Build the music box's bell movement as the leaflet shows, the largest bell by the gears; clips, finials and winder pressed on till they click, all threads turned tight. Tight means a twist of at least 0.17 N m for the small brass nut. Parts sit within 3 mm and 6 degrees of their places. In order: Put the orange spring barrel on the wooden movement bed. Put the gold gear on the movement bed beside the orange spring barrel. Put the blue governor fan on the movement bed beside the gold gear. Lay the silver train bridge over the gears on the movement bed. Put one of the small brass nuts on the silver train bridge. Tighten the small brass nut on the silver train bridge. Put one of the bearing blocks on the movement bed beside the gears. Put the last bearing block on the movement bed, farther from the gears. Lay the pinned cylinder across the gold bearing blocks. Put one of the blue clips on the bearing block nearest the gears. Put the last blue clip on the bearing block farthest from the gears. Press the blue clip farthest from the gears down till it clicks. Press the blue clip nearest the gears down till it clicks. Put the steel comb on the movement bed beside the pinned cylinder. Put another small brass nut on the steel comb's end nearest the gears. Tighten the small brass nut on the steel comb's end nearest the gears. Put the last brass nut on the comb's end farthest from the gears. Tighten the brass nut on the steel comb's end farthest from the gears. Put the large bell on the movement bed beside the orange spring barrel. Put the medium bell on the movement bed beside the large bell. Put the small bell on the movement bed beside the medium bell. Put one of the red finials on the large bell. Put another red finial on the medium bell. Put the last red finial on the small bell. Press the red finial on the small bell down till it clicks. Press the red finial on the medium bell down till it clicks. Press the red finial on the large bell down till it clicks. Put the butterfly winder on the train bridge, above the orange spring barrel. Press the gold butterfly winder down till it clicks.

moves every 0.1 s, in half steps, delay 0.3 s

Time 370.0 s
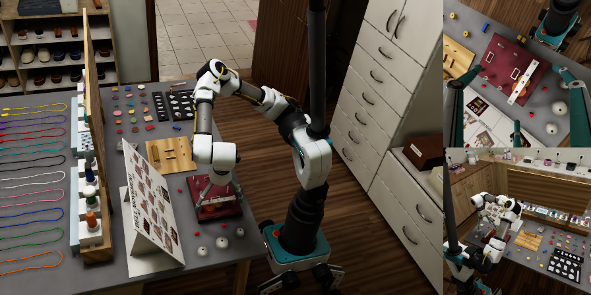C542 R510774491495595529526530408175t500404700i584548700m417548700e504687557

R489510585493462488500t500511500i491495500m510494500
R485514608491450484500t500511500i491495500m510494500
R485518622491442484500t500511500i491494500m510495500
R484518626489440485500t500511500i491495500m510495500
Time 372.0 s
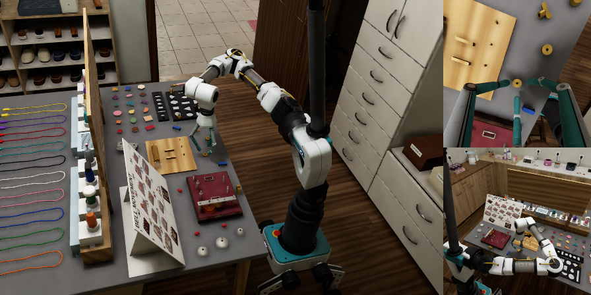C542 R498791571500600499600500509043t500474700i527515700m477514700e528726655

hold
R502500499
R502512499
R503528501502500499500
R503538501e505506507
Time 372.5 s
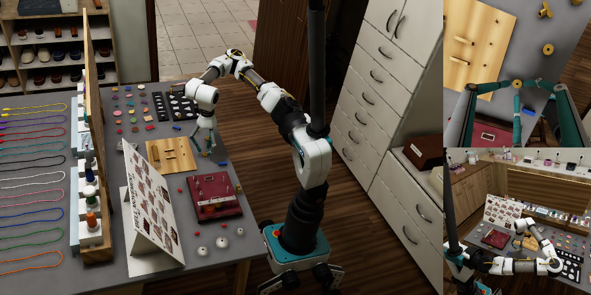C542 R498793571500600499600500510034t500477700i520512699m480511700e528727655

R502536499
R501522497
hold
R502502499
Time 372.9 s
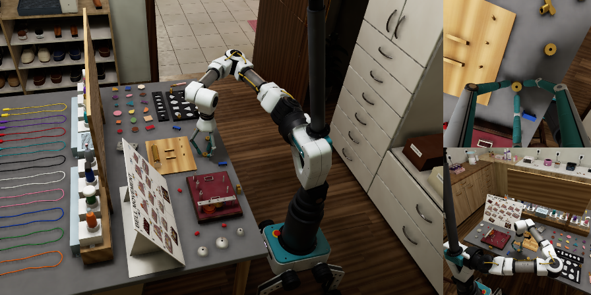C542 R498798572500600500600500510034t500476700i520512699m480511700e528728655

hold
hold
hold
Rt500506500i497498501m505498500
Ri492495501
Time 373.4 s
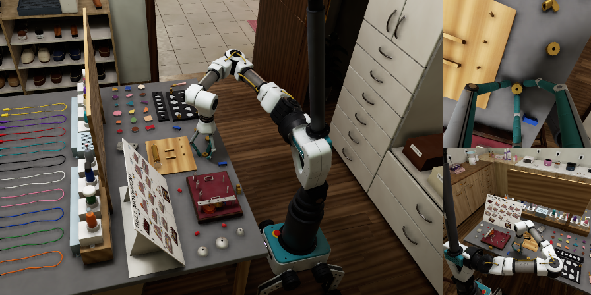C542 R498800571500600500600500510034t500476700i520512699m480511700e528728655

Rt500506500i496498501m505497500
Rt500505500i495497500m505497500
Rt500505499i495497498m505497499
Rt500510496i488493495m512493495
Rt500512495i484491493m515491493
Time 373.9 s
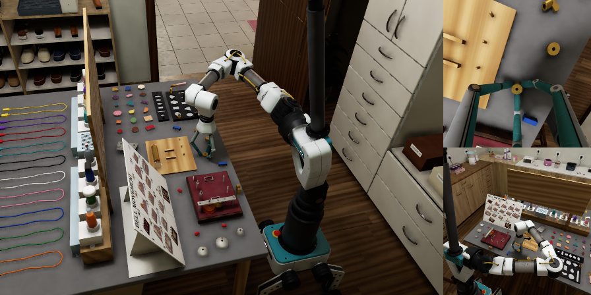C542 R498800572500600500600500510023t500482700i515508700m484509700e528728655

Rt500510496i487492494m513492494
Rt500511496i485492494m515491494
hold
Ri485491494
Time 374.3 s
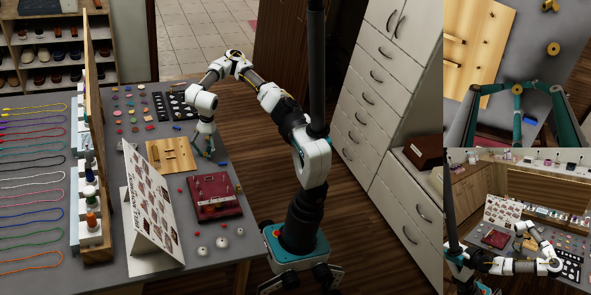C542 R498800572500600500600500510019t500485699i514508699m486508699e528728655

hold
hold
R501478497
R504458494500494500500
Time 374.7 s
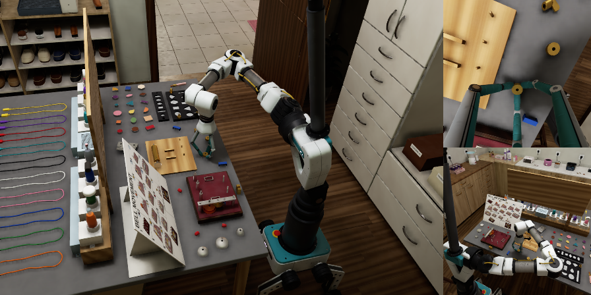C542 R498800572500600500600500510018t500485698i513508699m486508699e528728655

R510444476500474500500
R519446457500448500500
R525458441500430500500
R528470434500420500500
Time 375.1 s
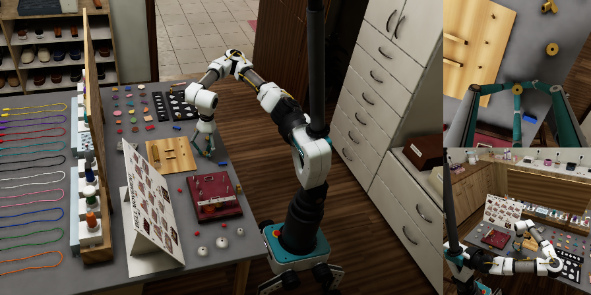C542 R498797571500600500599500510018t500485698i513508699m486508699e528727655

R528478434500418500500e459470459
R527480432500416500500
R527482432500416500500
R529482431500416500500
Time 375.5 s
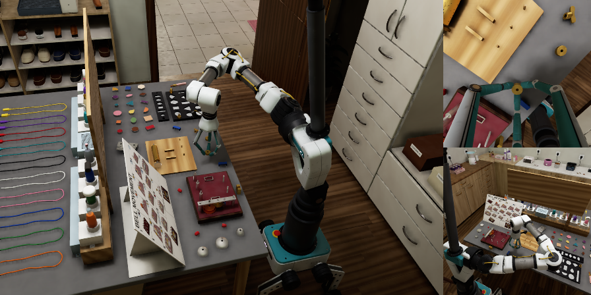C542 R501790563500600500589500545018t500485698i513508699m486508699e521722649

R530484433500416500500
R530482433499416498500
R530482433499416498500e461486445
R527482432497418499500t500512496i484491494m517490493e464486441
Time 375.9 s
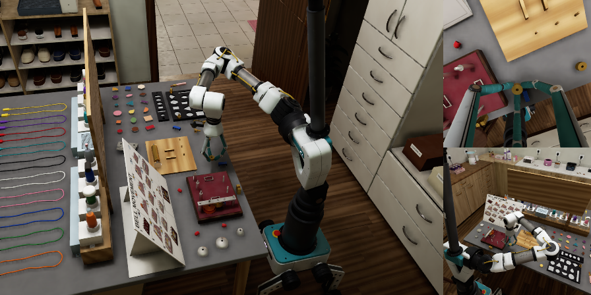C542 R506787551500600500556500583018t500485698i513508699m486508699e513717639

R527484432498418501500e467484442
R529482431498416501500t500511497i485491495m516491494e466488436
R530484433500416500500e467490432
R528484434500416500500i485491494e468494431
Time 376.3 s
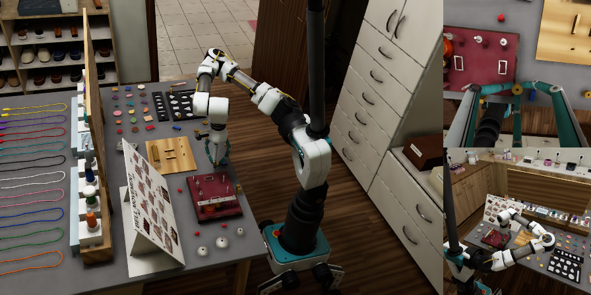C542 R510785541500600501515499599018t500485698i513508699m486508699e505714628

R528484434500418500500e471496432
R527482432497416499500e474500433
R529482431497416499500
R529484431499416498500
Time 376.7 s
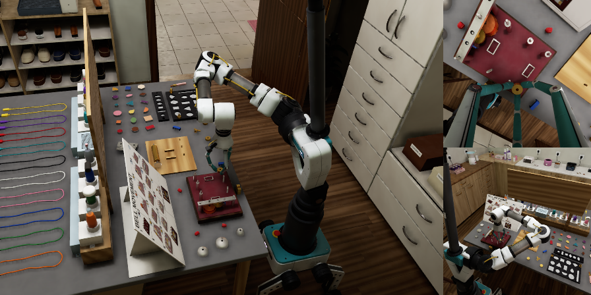C542 R515782528500600500460500592018t500485699i514508699m487508699e499711615

R528482434500418500500
R530482433500416500500e482502427
R530482433498416501500i485492494e488500425
R528484434498416501500
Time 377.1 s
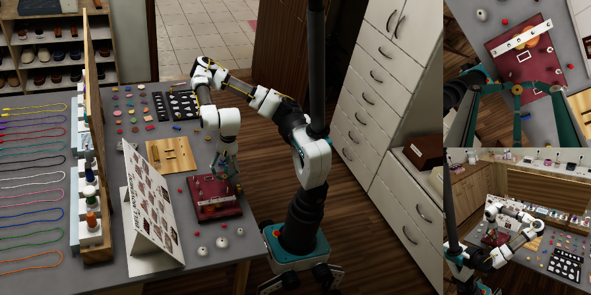C542 R519779517501600500420500561018t500485699i513508699m487508699e494710601

R528484434498418501500
R526488439500424500500
R521500452500442500500
R515512468500462500500
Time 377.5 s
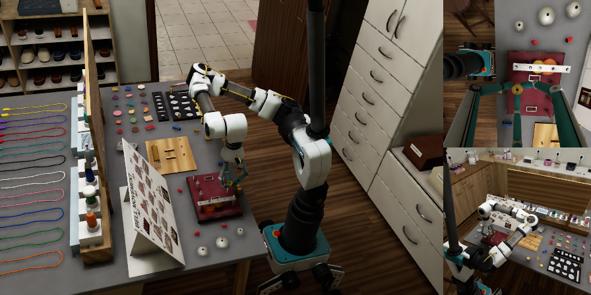C542 R524776505500600500401500514018t500485699i513508699m486508699e491710587

R508512483498480501500
hold
hold
hold
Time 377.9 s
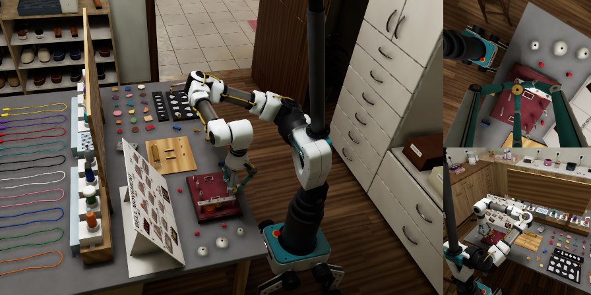C542 R527776497500600500402501479018t500485699i513508699m486508699e490712576

R502500499
R504502500
R504506500498500501500
R504508500
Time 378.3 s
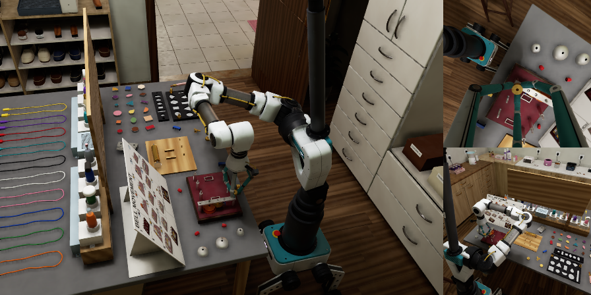C542 R528777496500600500404500473018t500485699i513508699m486508699e490712575

R504510498
R502512499
R504512498
R502512499
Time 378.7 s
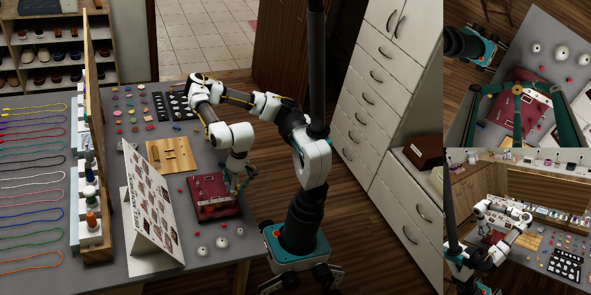C542 R528779496500600499404500473018t500485699i513508699m486508699e490713576

R504510498
R504506498
hold
Ri485490494m517489493
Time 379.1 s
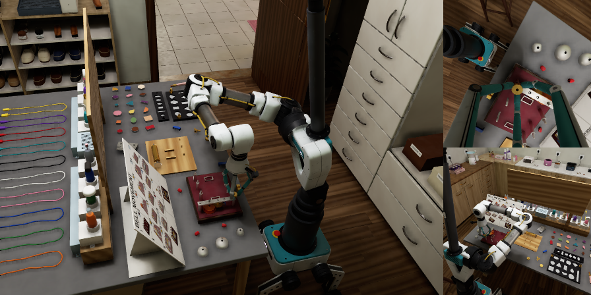C542 R528781496500600499404500473018t500485699i513508699m486508699e489714576

Rt500513496i482489493m520488492
R503500497t500515495i480488491m522486490
Rt500516495i479487491m523486490
R503500497500524500500t500515495i480488491m522487490e501492508
R503500497500566500500t500514495i481488492m521488491
R503500497499604498500
R503500497499626498500i482489493m520488492e508472514
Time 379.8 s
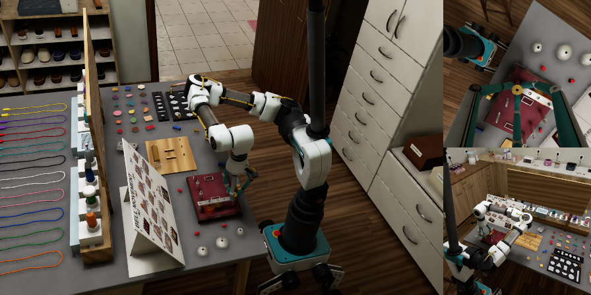C542 R528781496500600499404499473018t500485699i513508699m486508699e489715576

R501500497499634498500
R501500497499636498500t500513496
R501500497499636498500e512466517
R501500497499634498500t500512496i481490492m518487491
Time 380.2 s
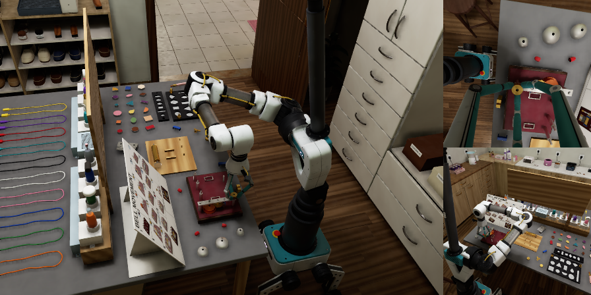C542 R528781496500600499403500522018t500485698i513508699m486509699e490711576

R502500499499634498500
R502500499499634498500m518487492e514462512
R502500499499634498500
R502500499499636498500
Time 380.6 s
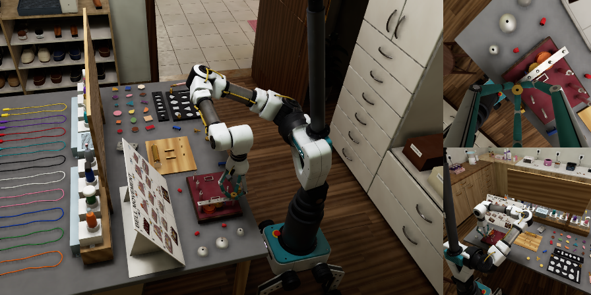C542 R528781496500600498449501586018t500485699i514508699m487509699e493704578

R502500499499634498500e522456510
R504500498499634498500
R504498498499634498500
R504500498498634496500t500511497i484492494m515489494
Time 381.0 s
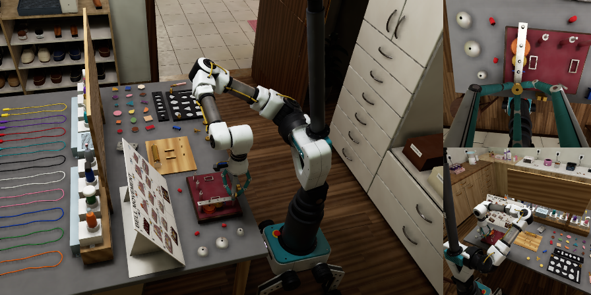C542 R528782496500600498526502596018t500485699i513508699m487508698e496697579

R502500499498634496500t500510497i486494495m513491495e529456503
R504500498499634498500t500511497i484493494m515490494
R504498498501634497500t500513496i482492494m517489493
R504498498499634498500t500514496i481491493m518488492
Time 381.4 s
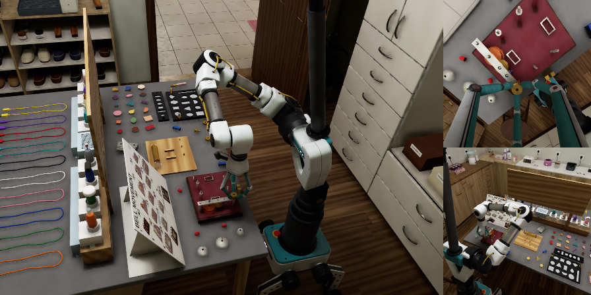C542 R528782496500600498583502556018t500485699i514507699m487508698e500689579

R504500498498634496500
R504500498499634498500e542450495
R504498498499610498500
R502498499499568498500
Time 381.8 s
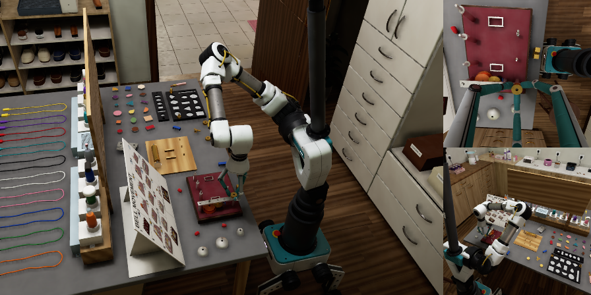C542 R528782496499600498598500480018t500484699i513507699m487507698e506680579

hold
hold
R504500498500502500500
hold
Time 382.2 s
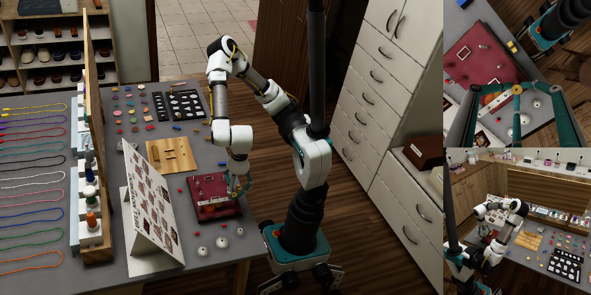C542 R528782496499600498560499420018t500484699i513507699m486507698e513673577

Ri483491493m519489492
Rt500511497i487493496m515492495
R502500499500498500500t500504499i496498499m505497499
R504500498500496500500t500499500i501500500m499500500
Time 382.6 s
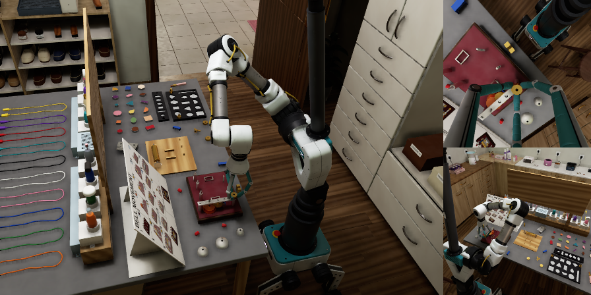C542 R528782496500600498554498416018t500484699i513507699m486507698e513673577

R504500498500494500500t500499500i501501500m499500500
R501500497500492500500t500498500i501501500m499501500
R501498497503494501500t500498500i502501500m499501500
R501496497504488500500t500497500i502501500m498502500
R503494497504454500500
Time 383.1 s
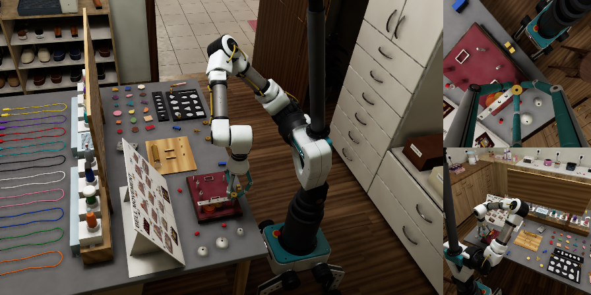C542 R528782496500600498555498416022t500482699i514508699m484508699e513673577

R502496499503414501500i502501500
R500498500501384502500t500499500i502501500
R500498500502372504500i502501500m499501500e462548508
R502498499502368504500i502501500
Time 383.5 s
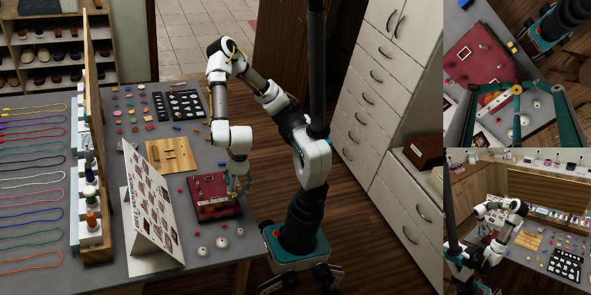C542 R528782496500600499560500420026t500480699i516509699m483509699e511674576

R504498498502368504500
R504500498502368504500e466550506
R502500499500368504500
R502498499499368503500e472546512
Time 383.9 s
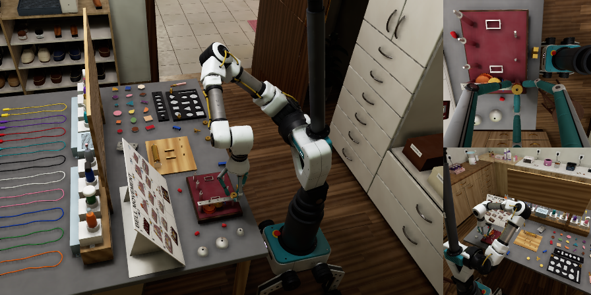C542 R528781496499600500597501475029t500478699i518510699m482510699e505682578

R502498499501368502500
R501498497502368504500
R503500497502368504500
R501498497502368504500e476550506
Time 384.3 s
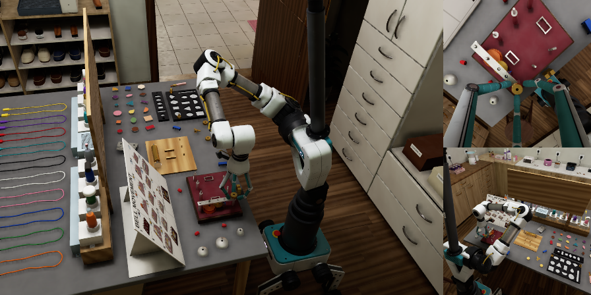C542 R528781496498600498580503559031t500478699i519511699m481511699e499690579

R502498499502366504500
R502498499501366502500e481544510
R504498498501368502500
R504496498499368503500
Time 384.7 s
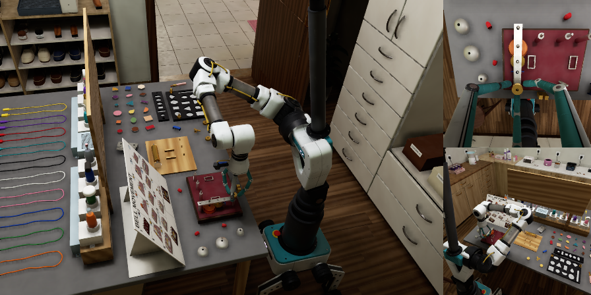C542 R528781496498600497514503599031t500478699i519511699m481511699e495698579

R504500498499368503500
R501500497502368504500e485542500
R502498499502368504500
R506498498502366504500
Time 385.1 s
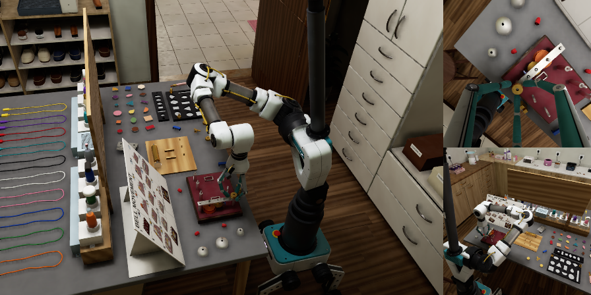C542 R528781496499600496439503579031t500478699i519511699m481511699e492705579

R504500498501366502500e490538496
R501500497501368502500
R502498499502368504500
R504498498502368504500
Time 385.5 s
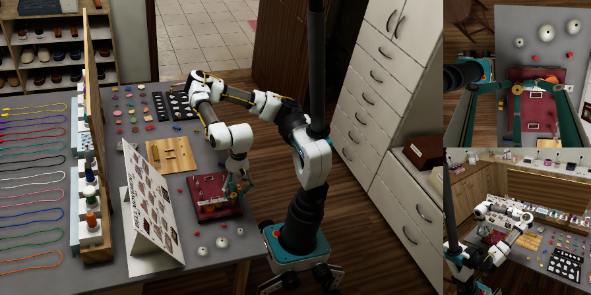C542 R528781496501600496402501522031t500478699i519511699m481511699e490712578

R504498498502368504500e492530492
R502498499501368502500
R502498499501374502500
R504498498501410502500
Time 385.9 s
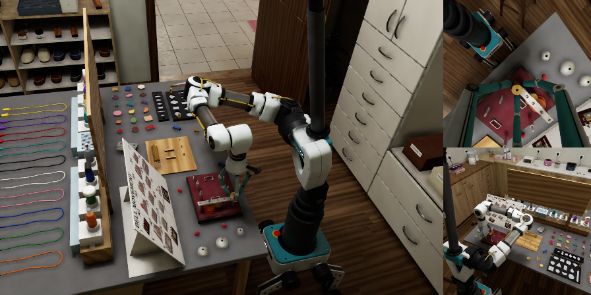C542 R528781496502600498422500437031t500478699i519511699m481511699e488718576

hold
R504498498
hold
hold
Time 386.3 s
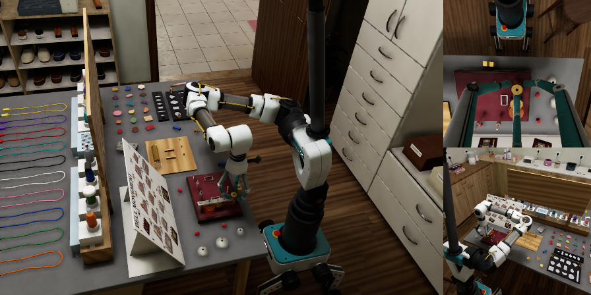C542 R528781496502600499483500401031t500478699i519511699m481511699e487723574

R502498499500500500500
hold
Rt500505500i496498500m504498500
R502498499500502500500
R501498497500506500500i496498500
R504498498500508500500t500501500i500499500m500500501
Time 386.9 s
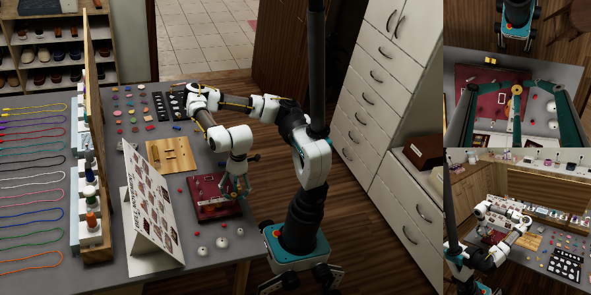C542 R528781496501600499490499401031t500478699i519511699m481511699e487723574

R504500498500510500500t500504498i495497498m505497498
R504500498500514500500t500507498i493496497m508495497e502492506
R501498497500538500500
R501498497502574499500t500507498i492496498m509494497
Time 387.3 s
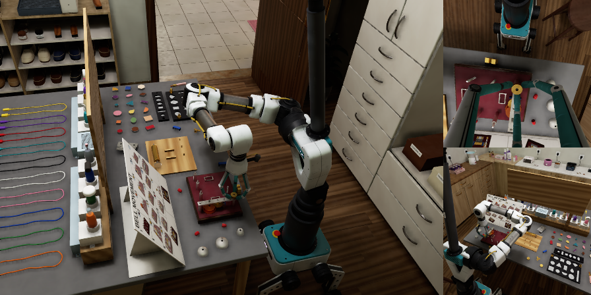C542 R528781496501600499487499401023t500482700i515509699m484509700e487723574

R503498497502606499500t500509497i490496497m511493496
R503498497502624499500t500510497i489496497m511492496e505474511
R504498498502630499500t500509497m511491496
R502498499502632499500t500511497i488495496m513490495
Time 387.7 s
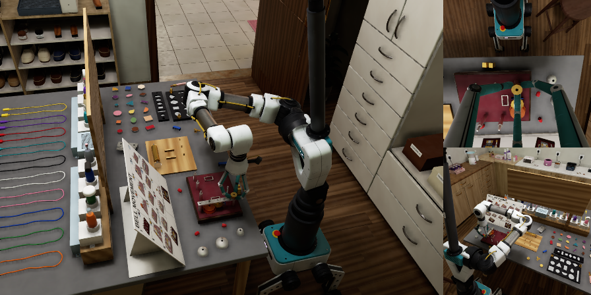C542 R528781496501600499467500406020t500484699i514507698m485509699e488721574

R502498499502632499500t500512496i486494495m515488494e509468511
R502498499502630499500t500513496i484492494m517487493
R502496499502630499500t500508497i489496496m511490495
R502498499502630499500
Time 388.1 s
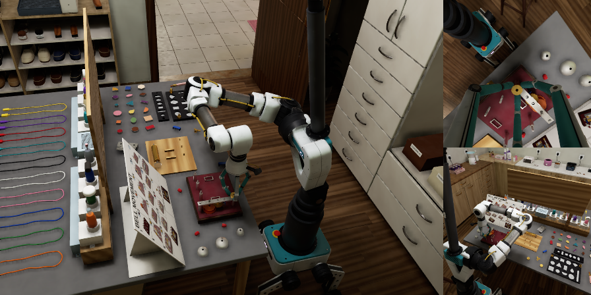C542 R528782496501600499411501454019t500485699i513507698m486510699e489716575

R502498499502632499500e512466508
R502496499502632499500m510490496
R504496498502632499500
R504498498502630499500e515462509
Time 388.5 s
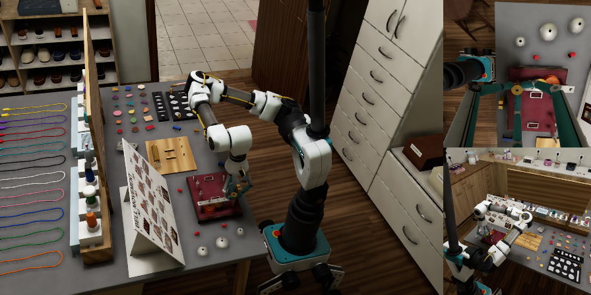C542 R528782496502600499405502530019t500485698i513507698m486509699e490711577

R502498499502630499500t500509498i488495496m511489495
R504496500502630499500t500508498i489496497
R504496498502632499500t500509498i487496496
R504496498502632499500t500511497i485494495m513488494e522456506
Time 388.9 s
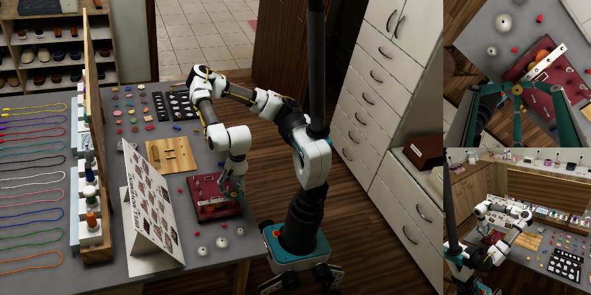C542 R528782496502600499446501584019t500484698i513507698m485509699e493704578

R504498498502630499500t500509497i487495496m512490495
R504498498502630499500t500511496i486493494m514489494
R504498498502630499500t500512496i484491494m516489494
R504496498502632499500t500513495i483491493m516489493e528454503
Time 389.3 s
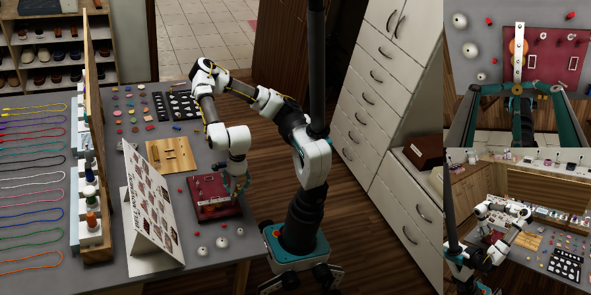C542 R528782496502600499521500598019t500484699i513508698m485508699e496697578

R504496498502632499500
R504496498502632499500t500511497i487493495m513491495
R504496498502630499500t500512496i485491494m515490494
R503496497502630499500t500513496i484491494m516490494e538450497
